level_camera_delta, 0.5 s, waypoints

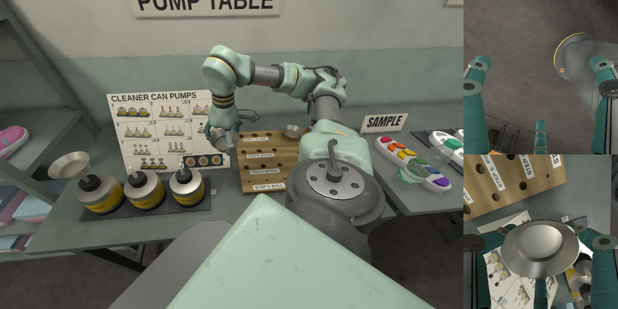R -21 396 410, 1 100 0, -69 0 -72, 69, tips 0 -44 146, 36 22 146, -36 21 146. L -458 381 -196, 0 100 0, 35 0 94, 142, tips 0 82 147, 71 -41 147, -71 -41 147. Base. Head -50 48. Camera 570, 0 74 67, 100 0 0

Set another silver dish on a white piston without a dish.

R333466442500500500485t500506499i485494497m515496497 L500501499500500500500 B500500500
